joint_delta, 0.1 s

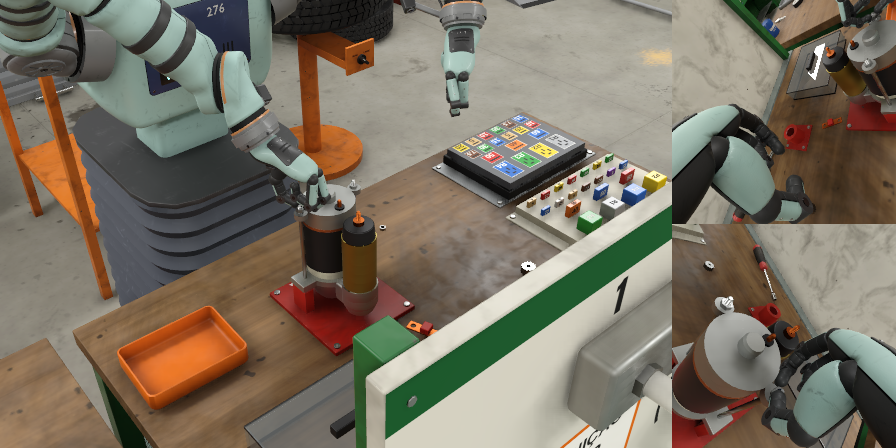R joints 135 44 -127 128 66 -43 120, 423 -49 182, 0 0 -100, 93 37 0, 1, tips 14 28 90, 18 46 92, 6 37 56. L joints 118 90 -107 124 111 -47 29, 444 212 252, 0 0 -100, -77 64 0, 15, tips 14 -20 91, 14 -59 92, 6 -37 62. Torso joints 277. Base. Camera 1133 -520 795, -64 48 -60, 62 79 -3

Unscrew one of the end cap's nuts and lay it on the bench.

R501533440461405762181499t501508496i500492495m500500498 L499500499501499501500501t500500500i500500500m500500499 B500500500
